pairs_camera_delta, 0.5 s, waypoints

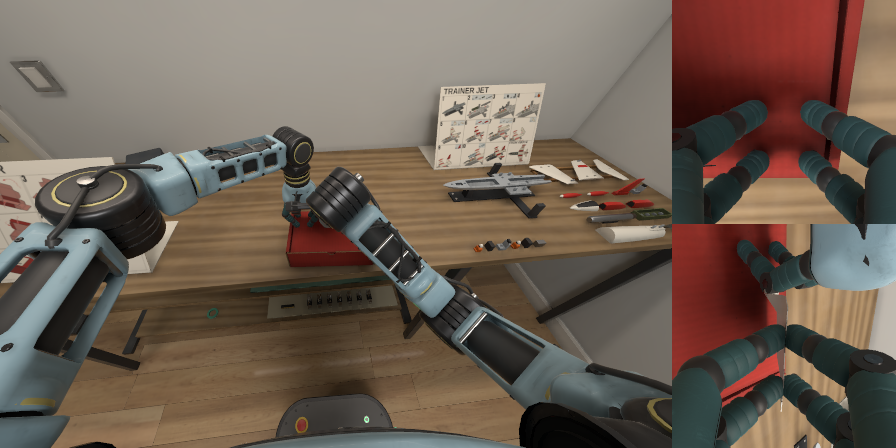R -5 -36 529, -3 -1 100, -4 -100 -1, 0, tips 19 -5 131, 19 6 131, -19 4 131, -19 -7 130. L -91 -16 634, 0 66 76, -100 1 -1, 19, tips 19 18 131, 19 -18 131, -19 -18 131, -19 18 131. Base. Head -4 48. Camera 1366, 0 -67 -74

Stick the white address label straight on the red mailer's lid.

R: position x=+2 y=-5 z=-9 rotation rx=+2.2 ry=+0.0 rz=+0.0 thumb thumb_x=+0 thumb_y=+13 thumb_z=-6 index index_x=+0 index_y=-19 index_z=-10 middle middle_x=+0 middle_y=-19 middle_z=-11 ring ring_x=+0 ring_y=+17 ring_z=-9 | L: position x=+0 y=+6 z=+5 rotation rx=-0.9 ry=+0.2 rz=+0.0 grip=+1 thumb thumb_x=+0 thumb_y=+0 thumb_z=+0 index index_x=+0 index_y=+0 index_z=+0 middle middle_x=+0 middle_y=-5 middle_z=+2 ring ring_x=+0 ring_y=+5 ring_z=+2 | base forward=+0 left=+0 turn_left=+0.0
